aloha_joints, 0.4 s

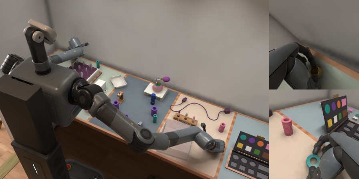R joints -27 68 10 69 75 -28 49, 348 -791 11, 39 23 -89, 34 -93 -9, 18, tips 17 22 108, 26 69 109, 6 44 72, -13 40 64. L joints 41 29 -36 58 10 -79 89, 702 340 15, 1 -1 -100, -49 -87 0, 9, tips 17 -27 107, 25 -62 109, 6 -44 72, -13 -40 64. Torso joints 666. Base. Camera -621 -715 1230, 67 28 -68, 40 -91 3
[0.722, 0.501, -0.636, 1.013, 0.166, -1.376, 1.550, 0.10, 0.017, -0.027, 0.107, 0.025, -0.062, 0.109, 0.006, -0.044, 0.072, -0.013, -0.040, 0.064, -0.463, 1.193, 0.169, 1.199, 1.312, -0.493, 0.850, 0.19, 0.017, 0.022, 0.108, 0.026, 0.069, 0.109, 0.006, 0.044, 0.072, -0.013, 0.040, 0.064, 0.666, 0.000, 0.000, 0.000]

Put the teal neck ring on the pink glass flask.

[0.471, 0.715, -0.486, 1.456, 0.249, -1.320, 1.383, 0.00, 0.018, -0.038, 0.103, 0.024, -0.050, 0.103, 0.006, -0.044, 0.068, -0.013, -0.040, 0.060, -0.758, 1.282, 0.408, 1.479, 1.289, -0.556, 1.005, 0.03, 0.018, 0.033, 0.105, 0.025, 0.057, 0.104, 0.006, 0.044, 0.068, -0.013, 0.040, 0.060, 0.666, 0.000, 0.000, 0.000]
